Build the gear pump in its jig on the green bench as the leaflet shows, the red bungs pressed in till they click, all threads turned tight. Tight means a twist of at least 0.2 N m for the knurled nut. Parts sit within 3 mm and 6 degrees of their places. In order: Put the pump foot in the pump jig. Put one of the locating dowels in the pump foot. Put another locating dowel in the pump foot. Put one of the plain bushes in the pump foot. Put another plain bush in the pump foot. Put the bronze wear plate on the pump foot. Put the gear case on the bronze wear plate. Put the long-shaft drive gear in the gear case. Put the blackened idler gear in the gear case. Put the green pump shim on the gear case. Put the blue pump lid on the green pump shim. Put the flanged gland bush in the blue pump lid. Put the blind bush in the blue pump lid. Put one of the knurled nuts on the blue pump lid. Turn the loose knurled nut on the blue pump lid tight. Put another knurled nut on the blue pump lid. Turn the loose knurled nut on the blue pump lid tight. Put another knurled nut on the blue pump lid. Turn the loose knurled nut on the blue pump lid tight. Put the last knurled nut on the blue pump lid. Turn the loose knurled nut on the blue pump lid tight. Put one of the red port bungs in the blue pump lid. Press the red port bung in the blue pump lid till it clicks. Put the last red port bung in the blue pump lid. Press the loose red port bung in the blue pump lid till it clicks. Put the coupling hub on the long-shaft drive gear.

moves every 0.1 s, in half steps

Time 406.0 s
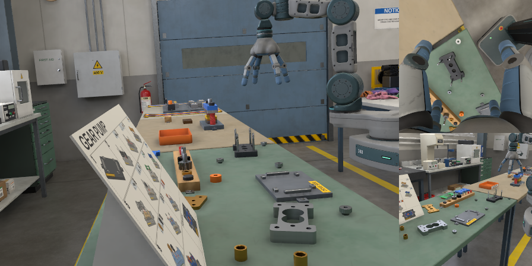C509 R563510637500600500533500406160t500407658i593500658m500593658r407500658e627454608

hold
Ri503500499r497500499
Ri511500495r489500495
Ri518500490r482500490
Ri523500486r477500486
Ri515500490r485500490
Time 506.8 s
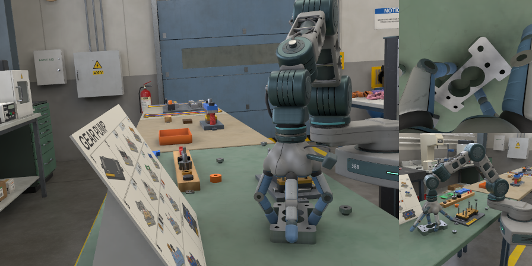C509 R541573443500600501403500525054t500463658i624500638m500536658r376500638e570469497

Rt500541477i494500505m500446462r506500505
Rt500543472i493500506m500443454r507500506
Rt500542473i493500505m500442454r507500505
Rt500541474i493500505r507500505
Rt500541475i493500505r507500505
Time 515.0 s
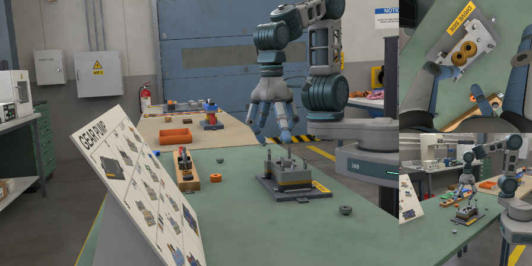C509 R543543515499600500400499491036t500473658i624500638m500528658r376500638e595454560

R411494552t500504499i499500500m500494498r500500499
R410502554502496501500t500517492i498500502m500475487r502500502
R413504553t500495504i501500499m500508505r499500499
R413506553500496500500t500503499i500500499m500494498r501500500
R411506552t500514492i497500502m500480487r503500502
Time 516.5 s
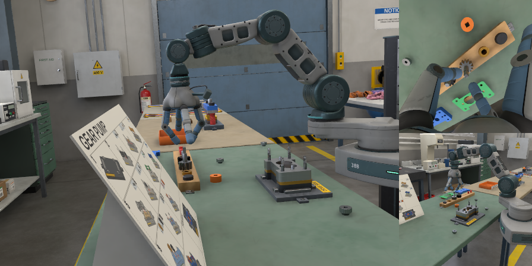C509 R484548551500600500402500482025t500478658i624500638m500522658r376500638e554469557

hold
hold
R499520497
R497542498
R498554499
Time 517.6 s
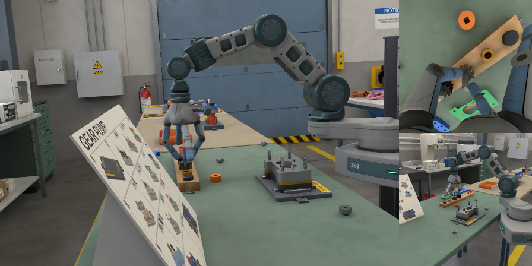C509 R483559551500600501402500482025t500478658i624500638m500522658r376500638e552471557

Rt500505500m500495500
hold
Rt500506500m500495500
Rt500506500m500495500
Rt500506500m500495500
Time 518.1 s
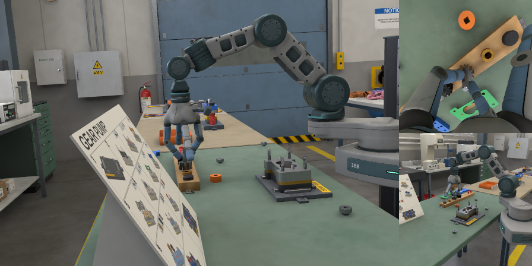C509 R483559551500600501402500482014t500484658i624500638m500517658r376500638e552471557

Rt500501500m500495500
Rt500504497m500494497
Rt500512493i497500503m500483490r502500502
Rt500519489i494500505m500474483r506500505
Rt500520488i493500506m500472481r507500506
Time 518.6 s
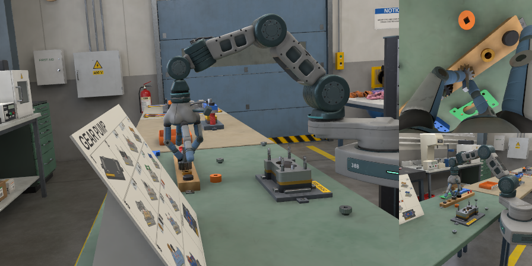C509 R483559551500600501402500482008t500487657i620500641m500514657r380500641e552471557

Ri493500506r507500506
Ri493500505r507500505
Ri493500505r507500505
Ri493500505m500472481r507500505
Ri493500505r507500505
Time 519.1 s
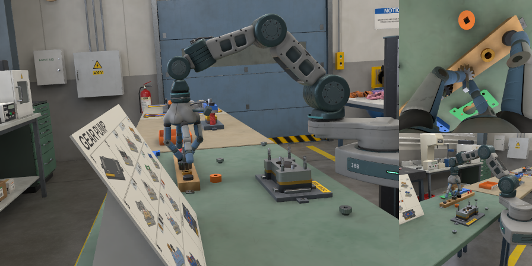C509 R483559551500600501402500482007t500487657i610500649m500513657r390500649e552471557

R501486498i493500505r507500505
R501462498
R512442491i499500500r501500500
R536434477i503500498r497500498
R561444459500498500500
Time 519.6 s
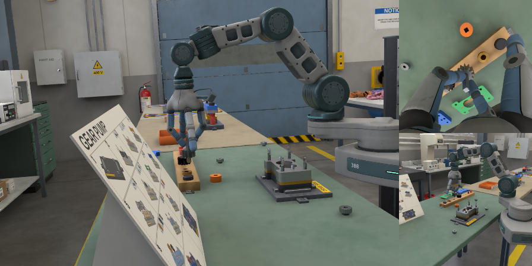C509 R488548548499600501402500482007t500487657i607500652m500514657r393500652e557467556

R579464449t500518490i498500501r502500501
R586482444i498500501r502500501e569468496
R587488442e568474498
R590488441500498500500i498500501r502500501e566476499
R588488440i497500501r503500501
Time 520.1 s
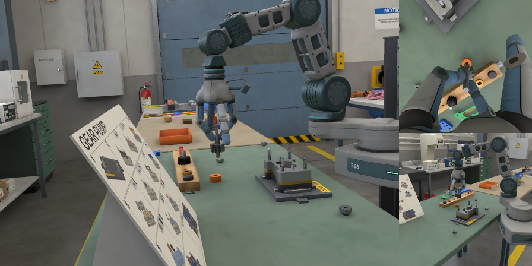C509 R511543532498600501402499481007t500487657i605500653m500513657r395500653e575458555

R590488441
R588488440i497500502m500472480r503500502
R588488440501498498500i495500502r505500502
R588488440
R588488440i498500501r502500501
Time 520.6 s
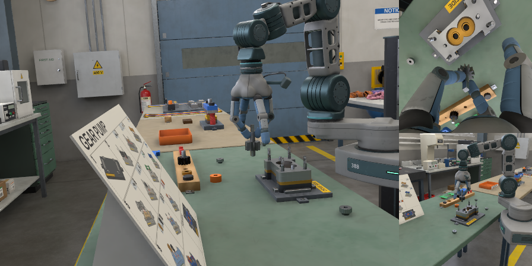C509 R532541519498600502402498480007t500487657i599500655m500513657r401500655e590454557

R588488440i498500501r502500501
R584500443500498500500
R577522448
R557536462
R527542481
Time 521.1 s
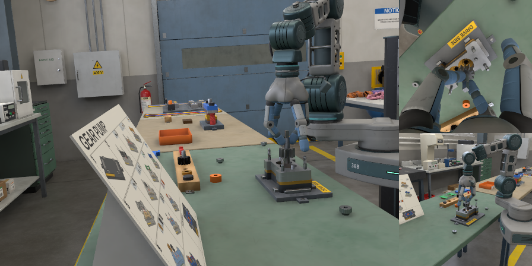C509 R553545505497600502402498479007t500487657i597500656m500513657r403500656e595454558

R506532497
hold
R500502500
hold
hold
R497500501498498499500
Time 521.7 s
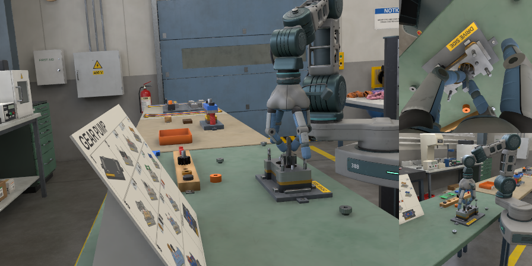C509 R554548505498600502402499479007t500487657i597500656m500513657r403500656e594454557

R497504501
R497506501498498499500
R500508500
R500510500
R500510500
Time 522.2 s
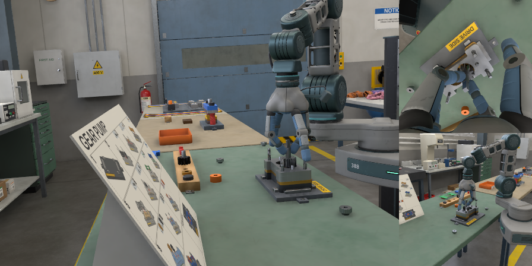C509 R553550505499600500403499478007t500487657i597500656m500513657r403500656e593454556

R500510500
R500510500
R500510500
R500510500
R500510500
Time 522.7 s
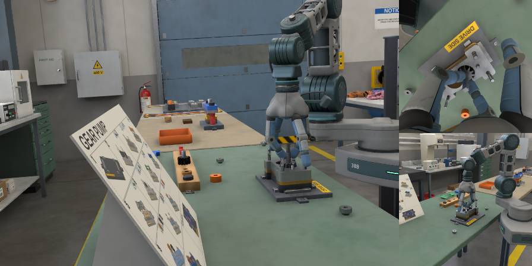C509 R553554505499600501403499478007t500487657i597500656m500513657r403500656e592454555

R500510500
R500510500
R500510500
R500508500
hold
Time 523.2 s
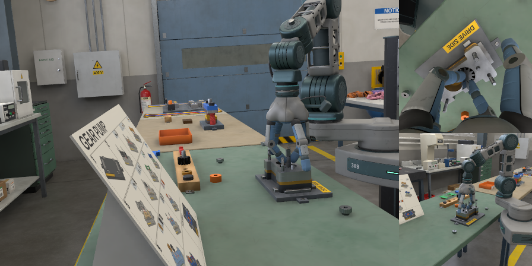C509 R553556504499600500403499478007t500487657i597500656m500513657r403500656e591454553

R502502501
hold
hold
R500498500
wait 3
R500500500t500511494m500482489
Rt500502499m500497498
Rt500498500m500502500
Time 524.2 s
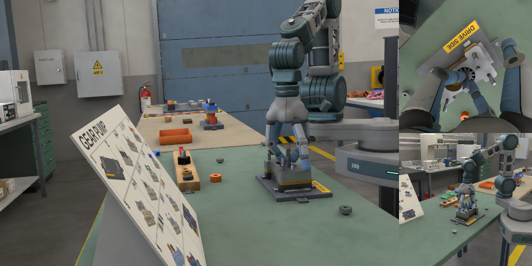C509 R553556505499600500403499478008t500487657i597500656m500514657r403500656e591454553

Rt500496500m500503500
Rt500493500i505500498m500506500r495500498
Rt500492500i515500492m500507500r485500492
Rt500495500i520500487m500505500r485500491
Ri517500488r486500491
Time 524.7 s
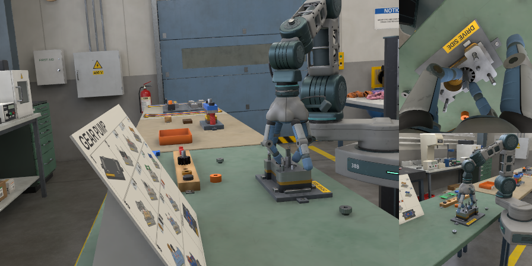C509 R553556505499600500403499478024t500478657i609500650m500522657r392500650e591454553

R500492500t500501500i513500490m500499500r490500492
R502472501i508500493m500499500r489500491
R498446503r491500493
R490422508i503500497
R473418522500498500500r497500497
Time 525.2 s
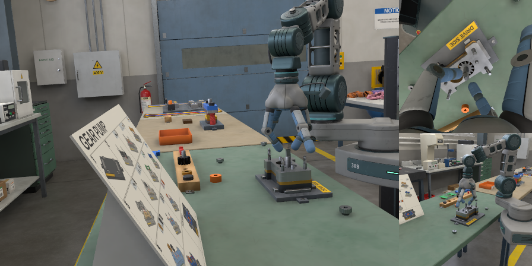C509 R552546505499600500403499478023t500479657i623500639m500521657r377500639e595454558

R450440545500496500500
R431468562500494500500
R422494570501494498500
R421508572503494499500
R421514572502494501500
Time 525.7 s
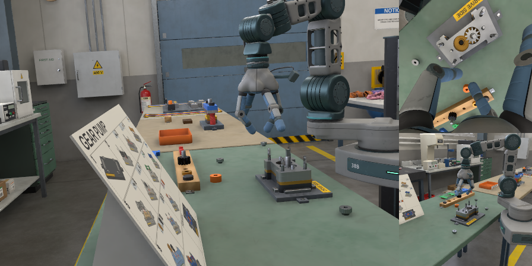C509 R535538521500600500404500473023t500479657i624500638m500521657r376500638e594454559

R421516572502492501500
R421518572502492501500
R422518570502494501500
R422518570500494500500
R421518572500494500500
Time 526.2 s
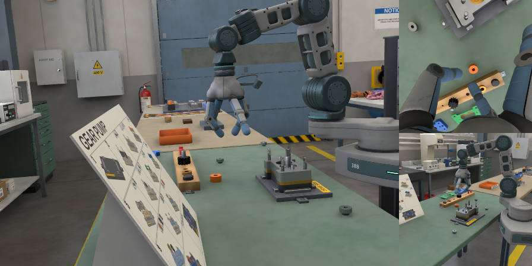C509 R517542537500600500406500467023t500479657i624500638m500521657r376500638e581456558

R421518572501494503500e440524516
R422518570501494503500
R424518571502494501500
R420520569502494501500
R420524569502492501500
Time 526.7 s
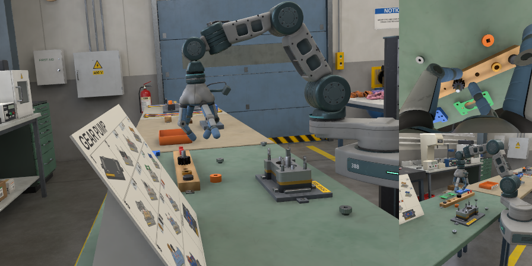C509 R494547558501600500408501461023t500479657i624500638m500521657r376500638e563464562

R430526564501494503500
R451526543501496503500
R471520522
R486510508
R496504502
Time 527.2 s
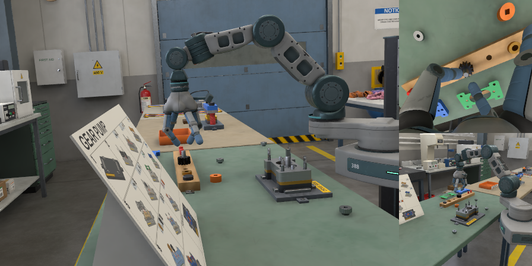C509 R483552568500600500409500458023t500479657i624500638m500521657r376500638e553471565

hold
hold
hold
R498514499500498500500
R497528498
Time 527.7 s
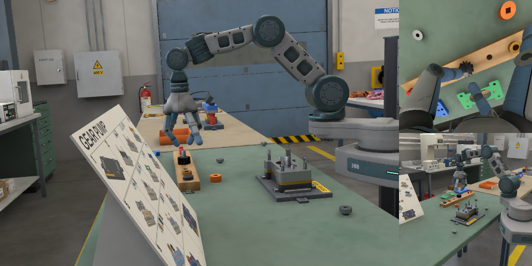C509 R482553568500600501410500457023t500479657i624500638m500521657r376500638e553471565

R497536498
R498532499
R500522500
R500512500
hold
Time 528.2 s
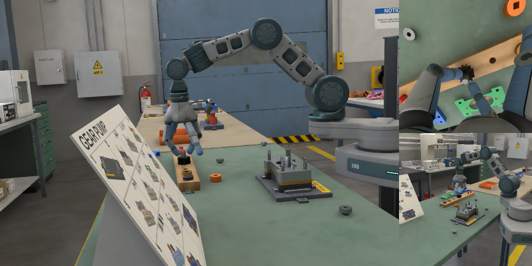C509 R482560568500600501410500457023t500479657i624500638m500521657r376500638e551473565

hold
R500500500t500504500m500496500
hold
Rt500504500m500496500
Rt500504500m500496500
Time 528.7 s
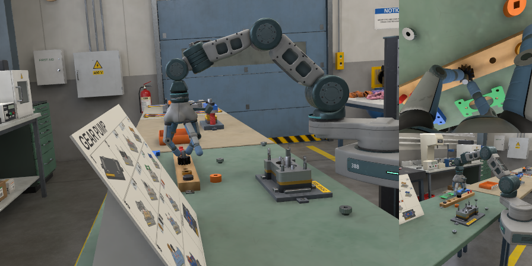C509 R482560568500600501410500457016t500483657i624500638m500518657r376500638e551473565

Rt500504500m500496500
Rt500500501m500496500
Rt500498500m500495500
Rt500507496i498500502m500490495r501500501
Rt500515492i495500505m500480488r504500504
Rt500521488i493500506m500473481r507500506
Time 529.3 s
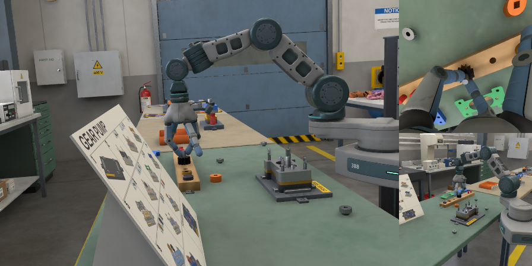C509 R482560568500600501410500457008t500485657i622500639m500513657r377500639e551473565

Rt500519489i493500506r507500506
Ri493500505r507500506
Ri493500505r507500505
Ri493500505r507500505
Ri493500505r506500504
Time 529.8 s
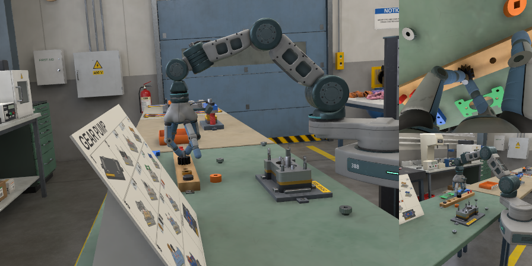C509 R482561568500600501410500457007t500486656i611500648m500512657r389500648e551473565

R500494500i493500505r507500505
R501474498i493500504r507500504
R505450496
R521428484500498500500r501500500
R539418469500496500500i496500502r503500501e546464492
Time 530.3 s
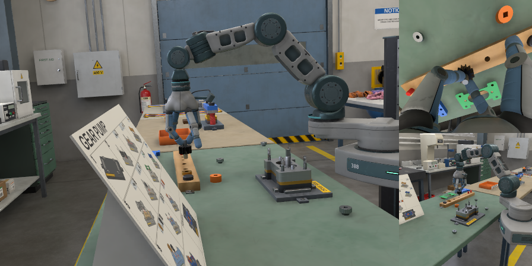C509 R485549566499600500410500456007t500486656i603500653m500512657r395500652e554470564

R558430453500494500500i495500502r505500502e562460490
R573448443500492500500e570458488
R581466436499492497500i496500502r505500502e573462487
R585476434499492497500e572466489
R585482434501492498500e571472493
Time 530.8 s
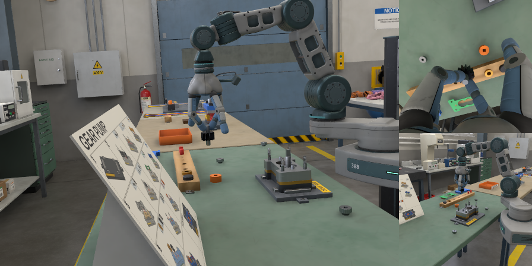C509 R504538550499600501413500450007t500486656i598500656m500512657r402500655e573459561

R586482432500492500500e570476495
R586482432498494499500
R586484432499492497500
R586484432499492497500
R586484432499492497500
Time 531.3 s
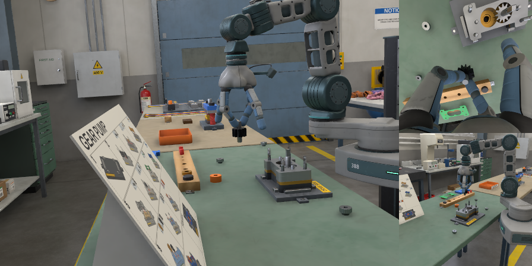C509 R527534533499600501417500444007t500486656i597500656m500512657r402500655e591454561

R584484431499492497500
R584488431498492499500
R583502433498492499500
R580518438499492497500
R561552452499494497500
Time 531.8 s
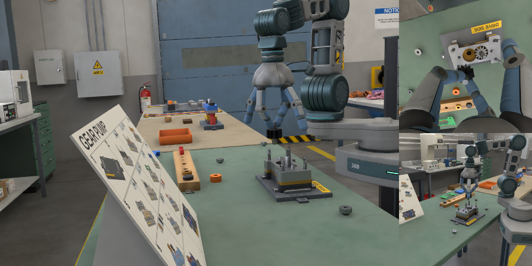C509 R548536516499600501421500438007t500486656i597500656m500512657r402500655e600455564

R539578469
R518574485
R505552496
R500526500500498500500
hold
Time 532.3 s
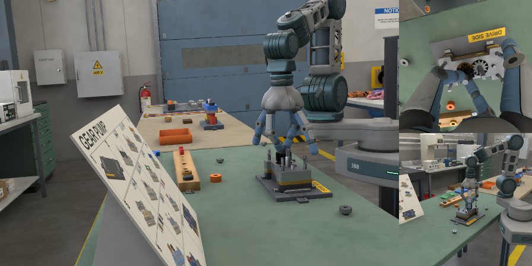C509 R552550513499600501422500438007t500486656i597500656m500512657r402500655e597454561

hold
hold
R502500501
R503504499497500501500
R503506499
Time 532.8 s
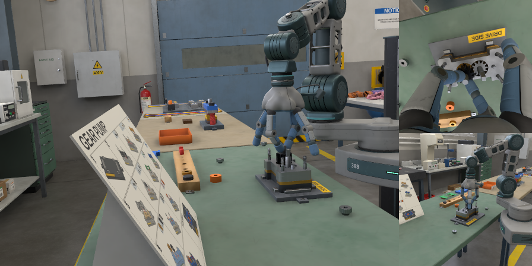C509 R552550513499600500422499437007t500486656i597500656m500512657r402500655e597454561

R502508501
R500510500
R500510500
R500512500
R501498498
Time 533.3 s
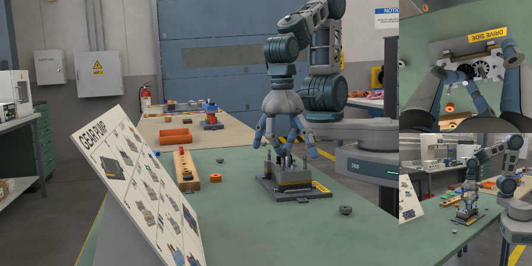C509 R552552514499600499422499438007t500487656i597500656m500513657r402500655e597454561

hold
Rt500517491m500472481
R501500503
hold
hold
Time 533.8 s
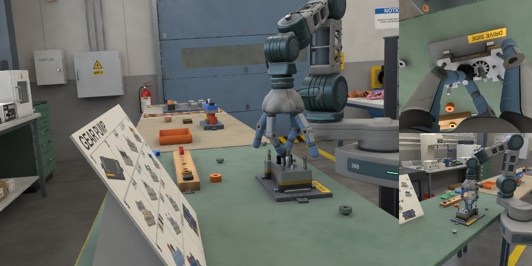C509 R552552513499600499422499437007t500487656i597500656m500513657r402500655e597454561

R501494498
R501490498
R500492500
hold
hold
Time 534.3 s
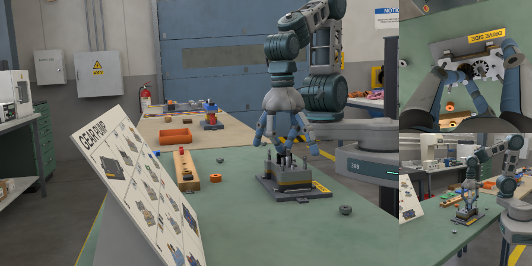C509 R552550513499600499422499437007t500486656i597500656m500513657r402500655e597454561

hold
R500498500501498503500
R503498499502498504500
R503500499504500505500
R500506500
R500510500
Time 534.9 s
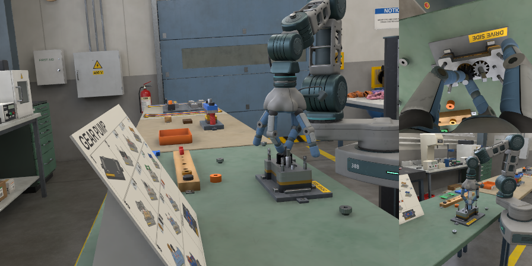C509 R552551513496600502422498437007t500486656i597500656m500513657r402500655e597454561

R500510500
R500510500
R500510500
R500510500
R502510501
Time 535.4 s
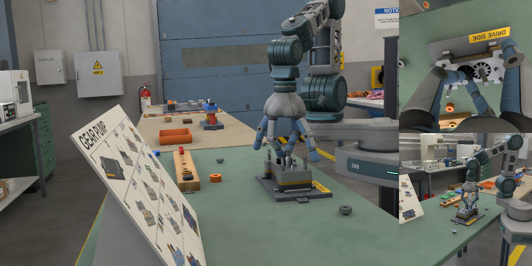C509 R552554513496600502422498437007t500486656i597500656m500513657r402500655e596454560

R502510501
R500510500
R500510500
R500510500
R500508500
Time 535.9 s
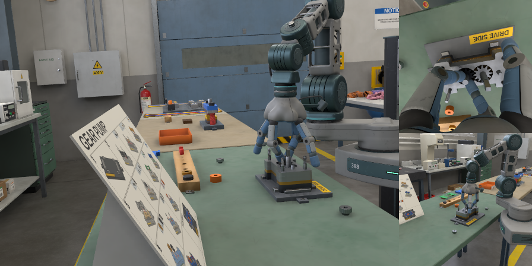C509 R552557514496600502422498437007t500486656i597500656m500513657r402500655e595454559

hold
R500498500
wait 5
R500500500t500510495m500484490
Rt500501499m500498499
Rt500498500m500502500
Rt500496500m500504500
Rt500494500i506500497m500506500r494500497
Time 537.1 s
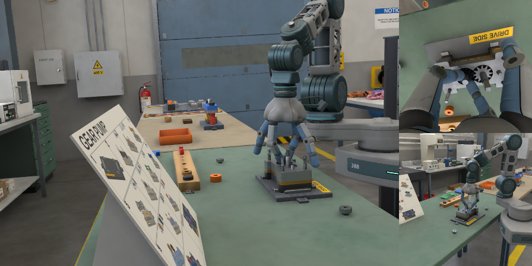C509 R552557513496600501422498437014t500483657i597500656m500516657r402500655e595454559

Rt500494500i515500491m500506500r487500493
Rt500497501i515500491r481500488
Ri514500491r484500490
R500490500t500489501i512500491m500512501r489500493
R500466500t500488500i510500492m500512500r493500495
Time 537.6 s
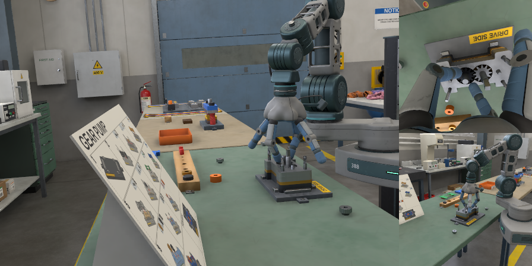C509 R552556514496600502422498437033t500474658i617500644m500526658r382500643e595454559

R493442489i508500493m500510500r494500495
R478426471i505500496
R460428449t500499500r497500497
R445448431501502498500
R436468419i501500499
